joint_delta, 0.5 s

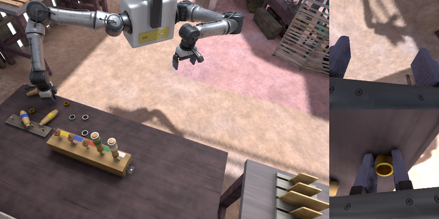R joints 50 115 -93 101 101 -48 -92, 164 -696 14, 0 0 -100, -96 29 0, 25. L joints 104 18 -85 103 105 -96 86, 449 2 277, 0 0 -100, 0 -100 0, 94. Torso joints 261. Base. Camera 1151 -518 983, -53 32 -79, 45 89 6

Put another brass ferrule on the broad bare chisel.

R499512531510503470500475 B500500500
